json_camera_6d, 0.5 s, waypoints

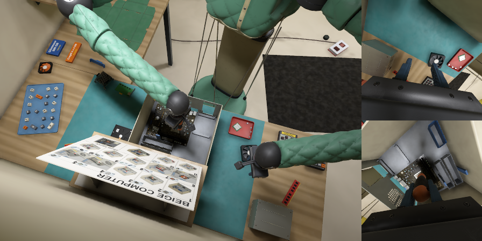R -9 12 1001, 2 36 93, -63 73 -26, 32. L 287 187 926, 1 36 93, 0 -93 36, 50. Base. Camera 1138, -1 -36 -93
{"right": {"position": [-0.009, 0.012, 1.001], "rotation": [0.776, 0.584, -0.240, -0.631, 0.729, -0.264], "gripper": 0.032}, "left": {"position": [0.287, 0.187, 0.926], "rotation": [-1.000, 0.003, 0.008, 0.001, -0.934, 0.358], "gripper": 0.050}, "base": [0.000, 0.000, 0.000]}

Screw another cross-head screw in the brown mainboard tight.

{"right": {"position": [-0.051, -0.043, 1.017], "rotation": [0.935, -0.336, 0.116, 0.355, 0.871, -0.339], "gripper": 0.000}, "left": {"position": [0.287, 0.188, 0.926], "rotation": [-1.000, 0.003, 0.008, 0.000, -0.934, 0.357], "gripper": 0.050}, "base": [0.000, 0.000, 0.000]}
